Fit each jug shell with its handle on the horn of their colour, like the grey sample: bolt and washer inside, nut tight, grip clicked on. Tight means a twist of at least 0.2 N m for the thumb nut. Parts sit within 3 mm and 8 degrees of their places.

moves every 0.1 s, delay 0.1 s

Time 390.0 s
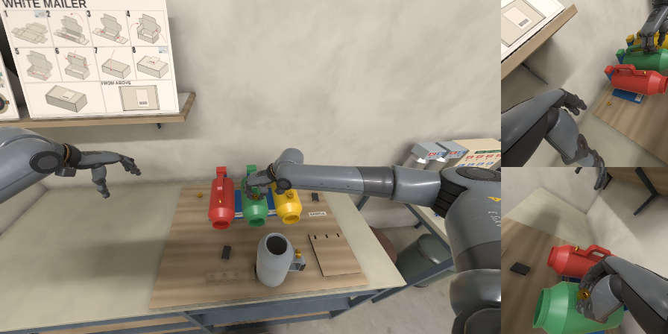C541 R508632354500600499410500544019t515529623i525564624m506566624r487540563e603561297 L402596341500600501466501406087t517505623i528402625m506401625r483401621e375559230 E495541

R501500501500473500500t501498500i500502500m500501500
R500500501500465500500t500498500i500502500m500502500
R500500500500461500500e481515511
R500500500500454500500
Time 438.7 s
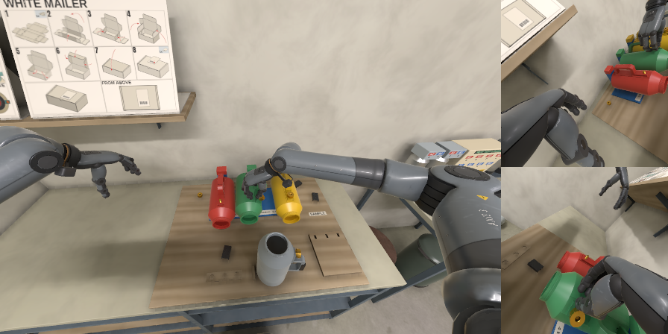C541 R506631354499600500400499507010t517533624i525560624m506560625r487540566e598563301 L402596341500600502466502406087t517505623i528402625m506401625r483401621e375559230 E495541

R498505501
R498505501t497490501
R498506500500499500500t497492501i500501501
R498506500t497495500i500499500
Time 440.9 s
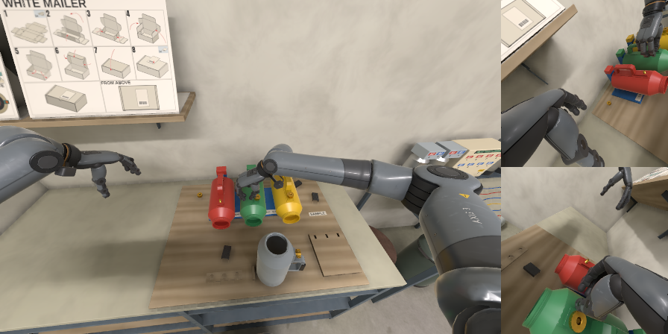C541 R499633354499600500400499506011t517533623i525561624m506560625r487540566e594565303 L402596341500600501466501406087t517505623i528402625m506401625r483401621e375559230 E495541

R499500500
R498500500
R498498501499499500500
R497495501
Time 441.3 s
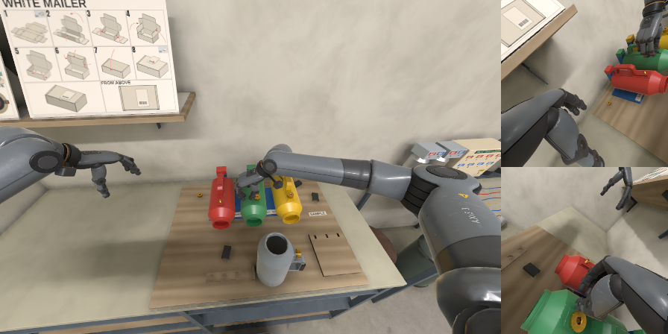C541 R499633354499600500400499506011t517533623i525561624m506560625r487540566e593565303 L402596341500600501466501406087t517505623i528402625m506401625r483401621e375559230 E495541

R498490501
R499487500
R503486500
R506487500
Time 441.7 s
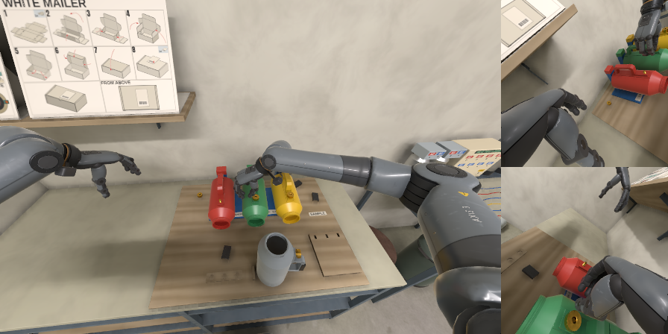C541 R498628354499600499400499505011t517533623i525561624m506560625r487540566e594563303 L402596341500600501466501406087t517505623i528402625m506401625r483401621e375559230 E495541

R507490501
R506494501
hold
hold
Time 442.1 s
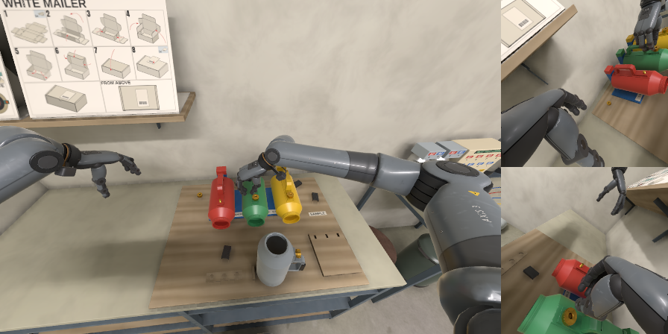C541 R501625355499600499400499505011t517533623i525561624m506560625r487540566e595562302 L402596341500600501466501406087t517505623i528402625m506401625r483401621e375559230 E495541

hold
R501499500500497500500t500494500i501506500m500506500
R503498500500494501500t500488500i501512500m500512500
R504497500500491501500t500488500i501512500m500512500
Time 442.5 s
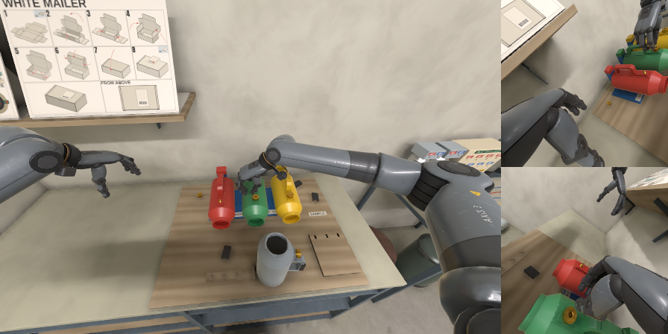C541 R501624355499600499400499502017t517530623i525564624m506563625r487540566e595562302 L402596341500600501466501406087t517505623i528402625m506401625r483401621e375559230 E495541

R505497500500487500500e494498504
R505496501500484499500
R505495500500482500500
R505496499500482500500
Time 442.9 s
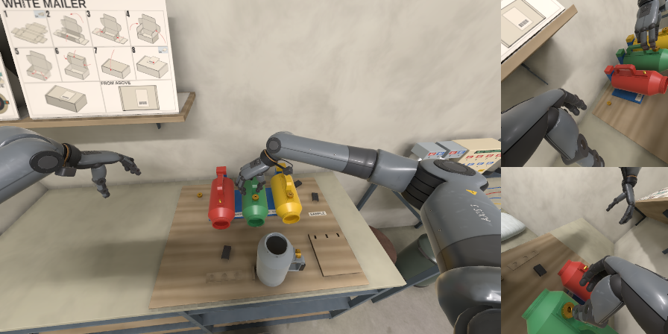C541 R503623355499600499402499482037t517520623i526574624m506573625r487540566e592562304 L402596341500600502466501406087t517505623i528402625m506401625r483401621e375559230 E495541

R506497499500482500500
R506498500501481500500
R506501500501481499500
R505504500500483499500
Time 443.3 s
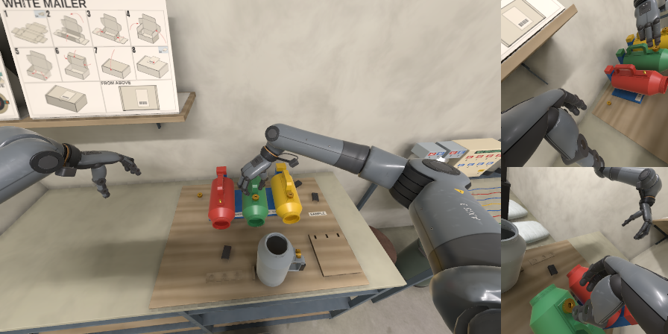C541 R506622355499600499411498455037t517520623i526574624m506573625r487540566e587563306 L402596341500600501466501406087t517505623i528402625m506401625r483401621e375559230 E495541

R504507500500486500500
R503507500500490500500
R503506500500493499500
hold
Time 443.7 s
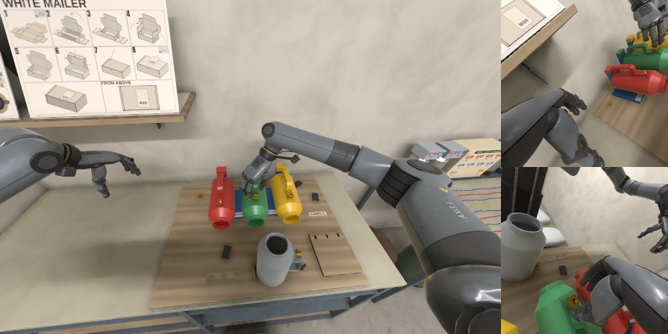C541 R507625354499600499421499439037t517520623i526574624m506573625r487540566e584565308 L402596341500600501466501406087t517505623i528402625m506401625r483401621e375559230 E495541

hold
hold
R501503500
R501506500
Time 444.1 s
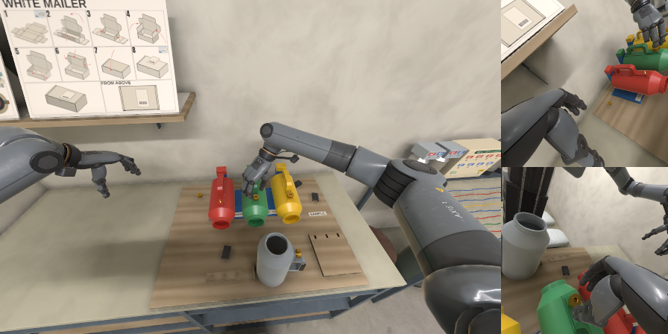C541 R508625355500600499422499438037t517520623i526574624m506573625r487540566e583565308 L402596341500600501466501406087t517505623i528402625m506401625r483401621e375559230 E495541

R500511499
R500513499e499502500
R500513499
R500511500501501500500
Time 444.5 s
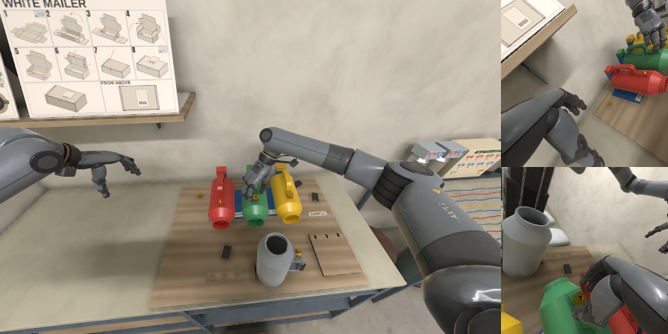C541 R508630354500600499421499438037t517520623i526574624m506573625r487540566e583566308 L402596341500600501466501406087t517505623i528402625m506401625r483401621e375559230 E495541

R500508500
R500504500
hold
hold
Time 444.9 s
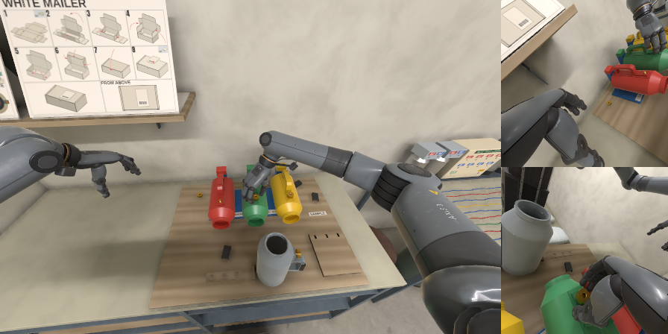C541 R508633354500600500421500439037t517520623i526574624m506573625r487540566e583568308 L402596341500600501466501406087t517505623i528402625m506401625r483401621e375559230 E495541

hold
Rt500505500i500496500m500495500
hold
Ri500496500
Rt501510498i500496499m500495498r500501499
Rt500501500i500499500m500500499r500500501
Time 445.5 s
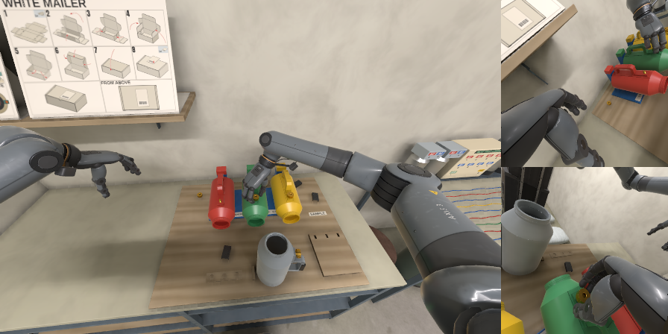C541 R508633354500600500421500439028t517525623i526569624m506569625r487540566e583568308 L402596341500600501466501406087t517505623i528402625m506401625r483401621e375559230 E495541

Rm500501500r500500501
R500501499t500496501i500497501m500497501
R501501500m500496501
R501501500i500496500m500495500
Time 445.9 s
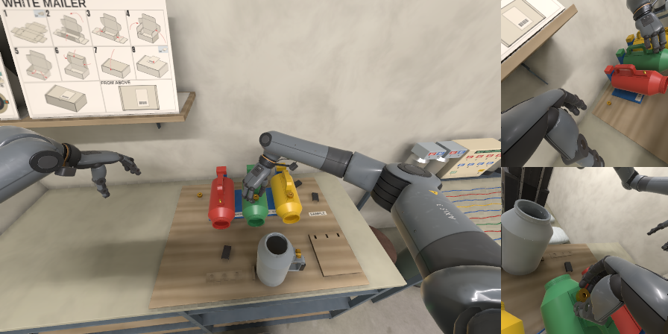C541 R508633354500600500421500439025t517525623i525567625m506566625r487540567e583568307 L402596341500600501466501406087t517505623i528402625m506401625r483401621e375559230 E495541

Ri499494500m500499500
Rt501520494i499490497m500491496r500500498
Rt504539484i499481493m500482491r500500497
Rt507550471i498475487m500475486
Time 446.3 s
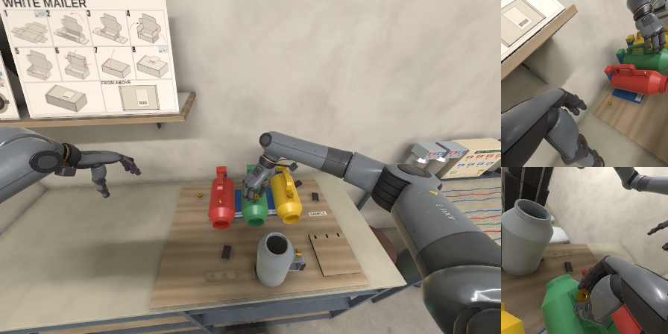C541 R508633354500600500421500439018t517529623i525563625m506563624r487540566e583568308 L402596341500600502466501406087t517505623i528402625m506401625r483401621e375559230 E495541

Rt506542478i498477490m500478489r500500497
Rt505535483i498481492m500481491r500500497
R501500500500504500500t507539479i498478490m500479489r500500497
R501500500500512500500t506534484i498481492m500481491r500500497
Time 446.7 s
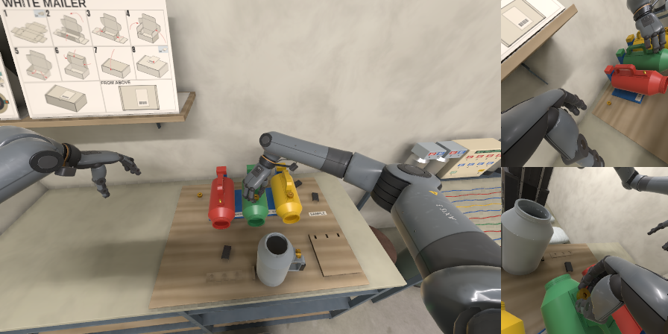C541 R508633354500600500421500439016t516531622i525563624m506563624r487540562e583568307 L402596341500600501466501406087t517505623i528402625m506401625r483401621e375559230 E495541

R500500500500517500500t505528489i499485494m500484493r500500497
R500500500500519500500t506530487i499484494m500483492
R500500500500516500500t507532485i499483493m500482491r500501498
Rt509534484i499483493m500481490r500501498 L500500500
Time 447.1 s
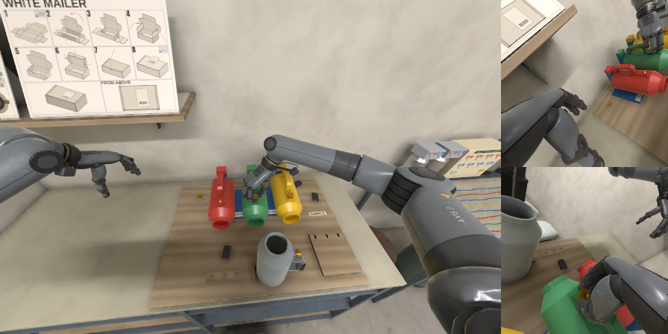C541 R508633354500600500408500460016t513531622i525562624m506564624r487540559e590568305 L402595341500600502466501406087t517505623i528402625m506401625r483401621e375559230 E495541

R500500501t510533485
Rr500501499
hold
R500499501500505500500t511534484i499483493m500480490r500502499
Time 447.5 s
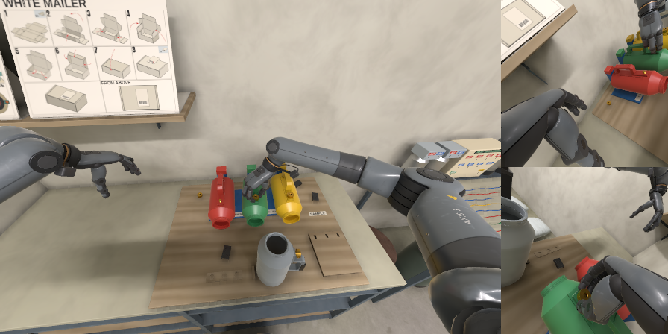C541 R508633354500600500407500463016t513531622i525562624m506564624r487541557e590568304 L402596341500600502466501406087t517505623i528402625m506401625r483401621e375559230 E495541

R500499501500513500500t511535483e510494496
R500499502500514500500
R500499502500508501500t511535483i499482493
Rm500479490
